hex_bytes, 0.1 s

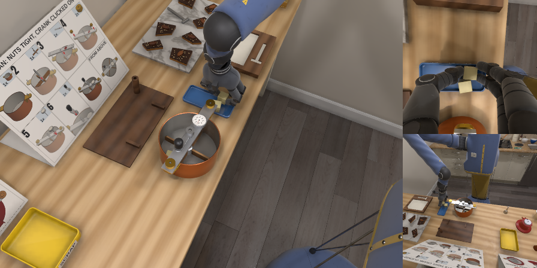R 128 858 707, 17 96 23, 90 -6 -43, 25, tips 0 -23 176, 15 23 178, -15 24 178. Camera 901, 6 84 54, 100 -7 0

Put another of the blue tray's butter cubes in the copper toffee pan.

81B80379D800800800EF1800800800800800800800800800
